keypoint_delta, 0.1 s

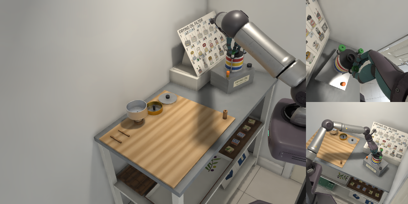R 400 658 1346, 0 100 0, 87 0 49, 16, tips 15 32 124, 25 62 125, 5 64 125, -10 43 56, -22 42 51. Base. Camera 1769, -5 59 81, 100 8 0

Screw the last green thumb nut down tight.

R501499500513500506488500492t508528488i497486495m500486494r500500500l501499500 B500500500
